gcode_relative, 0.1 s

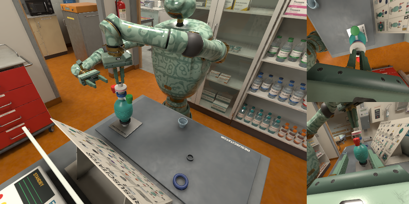R 554 -167 210, 1 100 0, 100 -1 0, 60. L 560 9 293, 0 -1 -100, 88 -47 0, 12. Base. Camera 925 489 625, -62 -49 -61, -63 77 2

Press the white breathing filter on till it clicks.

G4 P0
